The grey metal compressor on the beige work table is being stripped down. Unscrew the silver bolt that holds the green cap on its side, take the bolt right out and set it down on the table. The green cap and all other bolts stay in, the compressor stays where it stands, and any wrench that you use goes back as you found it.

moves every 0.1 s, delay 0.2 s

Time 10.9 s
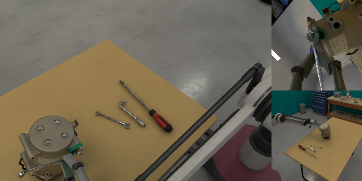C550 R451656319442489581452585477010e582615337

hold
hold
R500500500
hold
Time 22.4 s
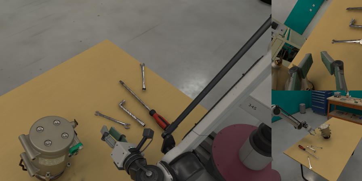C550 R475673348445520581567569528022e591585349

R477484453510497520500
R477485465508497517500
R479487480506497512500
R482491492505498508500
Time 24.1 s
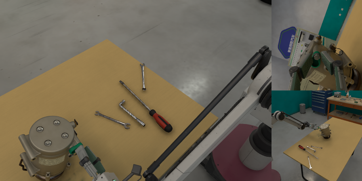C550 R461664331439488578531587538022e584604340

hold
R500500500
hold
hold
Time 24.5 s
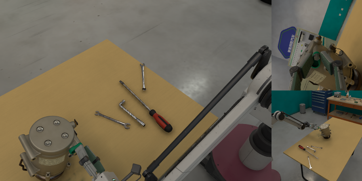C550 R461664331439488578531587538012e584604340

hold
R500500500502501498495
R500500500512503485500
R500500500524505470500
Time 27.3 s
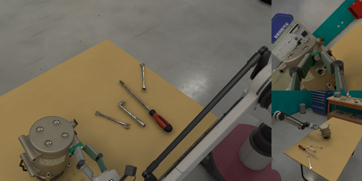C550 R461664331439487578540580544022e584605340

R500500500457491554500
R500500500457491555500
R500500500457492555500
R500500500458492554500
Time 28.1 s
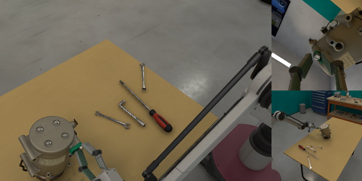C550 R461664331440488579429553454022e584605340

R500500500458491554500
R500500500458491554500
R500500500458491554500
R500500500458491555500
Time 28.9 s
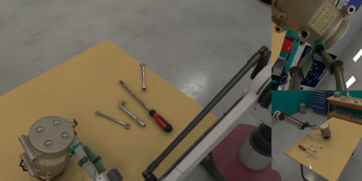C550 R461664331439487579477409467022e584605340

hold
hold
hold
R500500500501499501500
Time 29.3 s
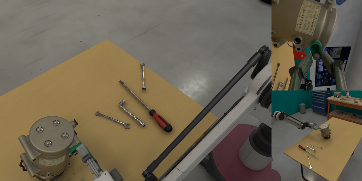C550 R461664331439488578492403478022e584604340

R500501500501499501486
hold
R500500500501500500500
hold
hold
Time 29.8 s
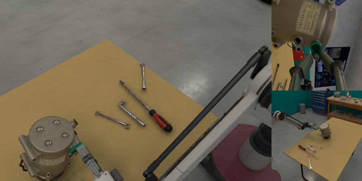C550 R461664331439486578493403477012e584605340

hold
R501500500502500497495
R500500500515503481500
R500500500529506464500
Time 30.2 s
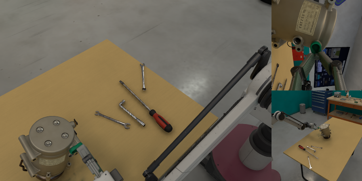C550 R461664331439486578492403476012e584605340

R500500500539509452500
R500500500542509448500
R500500500543510446500
R500500500543510446500
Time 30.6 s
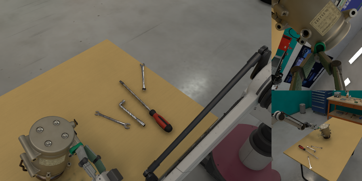C550 R461664331438486577445438445012e584605340

R500500500543510446500
R500500500543510446500
R500500500543510446500
R500500500543510446500
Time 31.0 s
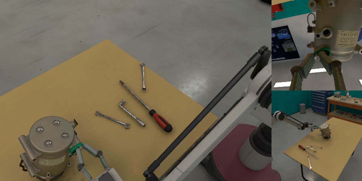C550 R461664331438486578421519441012e584605340

R500500500542510446500
R500500500542510446500
R500500500543509446500
R500501500543509446500
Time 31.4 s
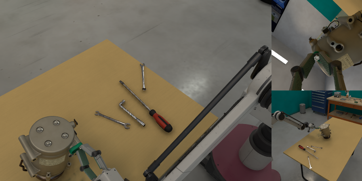C550 R461664331439486578455587479012e584604340

R500501500543509447500
R499500500543510447500
R499500500543510446500
R500500500543510446500
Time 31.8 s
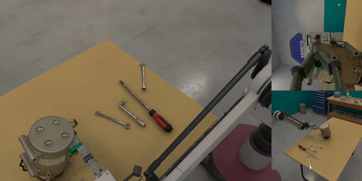C550 R461664331438486577520592533012e584604340

R500500500543509446500
R500500500543509446500
R500500500543510446500
R500501500543510447500
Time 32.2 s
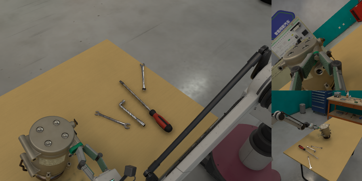C550 R461664331438486577571532563012e584604340

R500501500543510447500
R500500500540509449500
R500500500528506464500
R500500500514503482510
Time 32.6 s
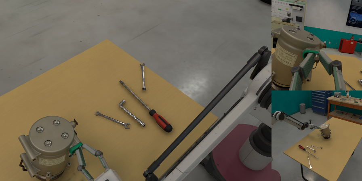C550 R461664331439486578569443544012e584605340

hold
hold
hold
R500500500497499504500
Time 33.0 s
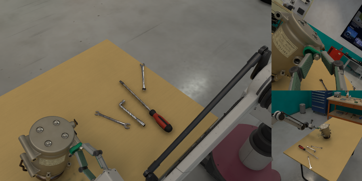C550 R461664331438486578564434539022e584605340

R500500500485496519500
R500500500471493537500
R500500500461491548500
R500500500458491552500
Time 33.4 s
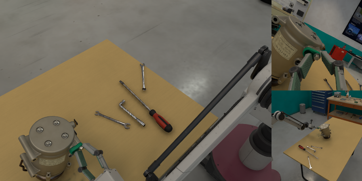C550 R461664331438486577574456551022e584605340

R500500500457491553500
R500500500457491554500
R500500500457490554500
R500500500457490554500
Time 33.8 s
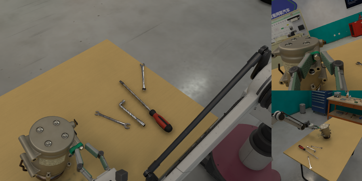C550 R461664331439486578569538561022e584605340

R500500500457490554500
R500500500457490554500
R500500500457491554500
R500500500457490553500
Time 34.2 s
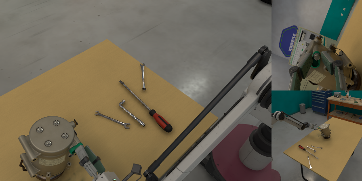C550 R461664331438486577514595529022e584605340

R500500500457490553500
R500499500457490554500
R500500500457491554500
R500500500457490554500
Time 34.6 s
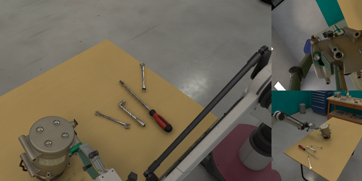C550 R461664331438486577450583475022e584605340

R500500500457490553500
R500500500457490553500
R500500500457490553500
R500500500457490554500
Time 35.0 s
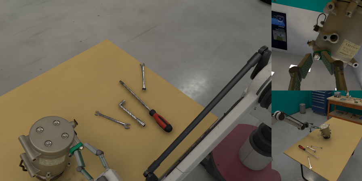C550 R461664331438486578422502438022e584604340

R500500500457490554500
R500500500457491554500
R500500500457491554500
R500500500459491551500
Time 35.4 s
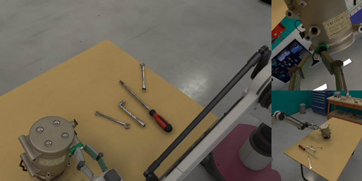C550 R461664331438486578449433447022e584605340

R500500500472493535500
hold
R500500500496499505500
hold
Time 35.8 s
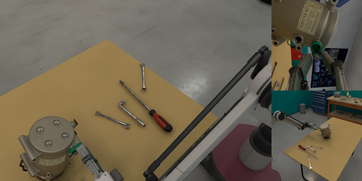C550 R461664331438486577492403477022e584604340

hold
hold
R500501500501500500486
hold
hold
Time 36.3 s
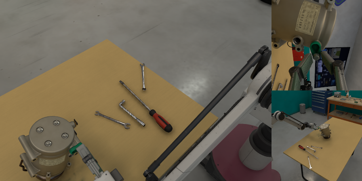C550 R461664331438486578493403477022e584605340

hold
hold
R500500499500500500495
R500500499502501497500
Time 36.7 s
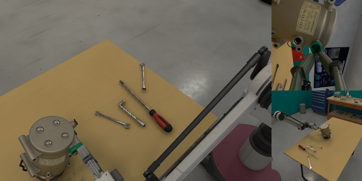C550 R461664331438486577493403476012e584605340

R500500500515504481500
R500500500529507463500
R500500500538509451500
R500500500541509447500
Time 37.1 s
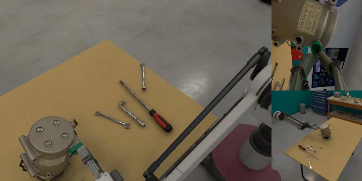C550 R461664331439486578480408467012e584605340

R500500500542509446500
R500500500543509446500
R500500500543509446500
R500500500543510447500
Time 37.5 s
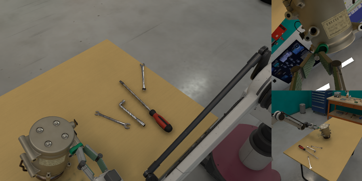C550 R461664331438486578426476437012e584605340

R500500500543510447500
R500500500543510446500
R500500500543510446500
R499500500543510446500
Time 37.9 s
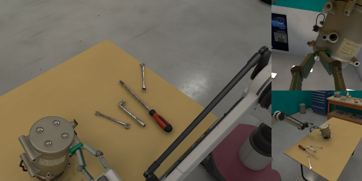C550 R461664331439486578427549452012e584605340

R499500500543509446500
R499500500543510446500
R500501500542510446500
R500501500543510446500
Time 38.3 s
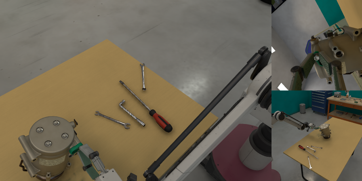C550 R461664331438486578477597500012e584605340

R500501500543509446500
R500500500543509446500
R500500500543510446500
R500500500543510446500
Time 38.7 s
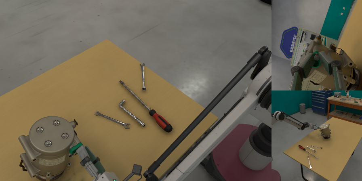C550 R461664331438486577550569553012e584604340

R500500500543510447500
R500500500543510447500
R500500500543510446500
R500500500540509449500
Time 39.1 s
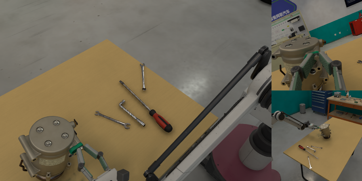C550 R461664331439486578579490561012e584605340

R500500500527506465500
R500500500514503483510
hold
hold
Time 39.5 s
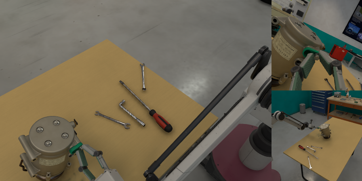C550 R461664331438486578566436541012e584605340

hold
R500500500497499503500
R500500500485497518500
R500500500471493536500
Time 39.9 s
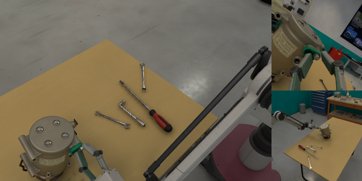C550 R461664331438486577565434539022e584605340

R500501500461491549500
R500500500458490553500
R500500500457491554500
R500500500457491554500
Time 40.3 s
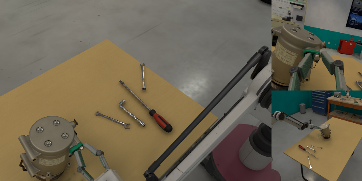C550 R461664331438486577579486560022e584605340

R500500500457490554500
R500500500457490554500
R500500500457490553500
R500500500457490553500
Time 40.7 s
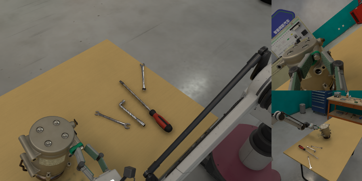C550 R461664331438486578546574550022e584605340

R500500500457490554500
R500500500457490554500
R500500500457490554500
R500500500457490553500
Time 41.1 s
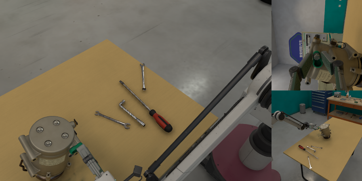C550 R461664331438486577489599509022e584605340

R500500500457490553500
R500500500457491553500
R500500500457491554500
R500500500457490554500
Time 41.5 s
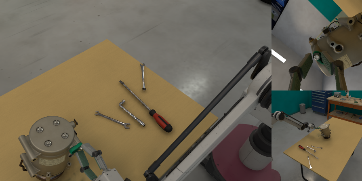C550 R461664331438486577433562458022e584605340

R500500500457490554500
R500500500457490554500
R500500500457490554500
R500500500457490554500
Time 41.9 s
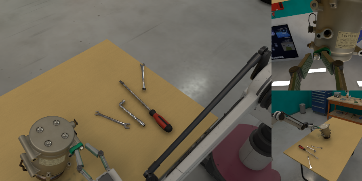C550 R461664331439486578428469438022e584605340

R500500500457490553500
R500500500460491550500
R500500500472494535500
hold
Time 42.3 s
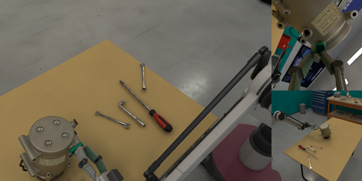C550 R461664331438486578478409466022e584605340

R500500500496499505500
hold
hold
hold
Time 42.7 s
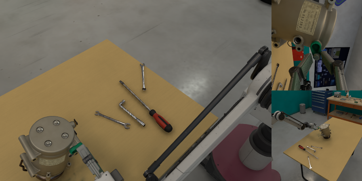C550 R461664331438486578493403477022e584605340

R500500500500500500486
hold
hold
hold
hold
